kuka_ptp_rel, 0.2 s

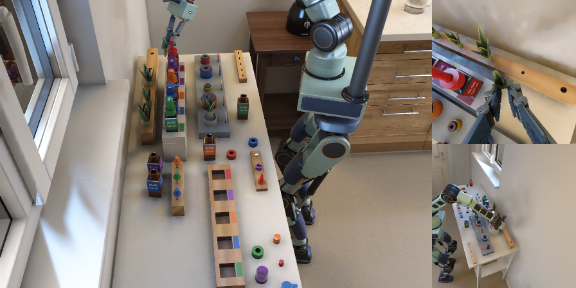R joints 30 38 18 92 28 45 -92, 627 -35 169, 30 44 -85, 84 -55 1, 14. Torso joints 403. Base. Camera 106 1361 1067, 16 -70 -69, -97 -23 0

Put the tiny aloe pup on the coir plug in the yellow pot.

PTP_REL {A1 2.47, A2 -6.31, A3 0.14, A4 9.30, A5 3.56, A6 -1.51, A7 -4.45}
GRIP(11.5)
SET_torso({t1 1.0})
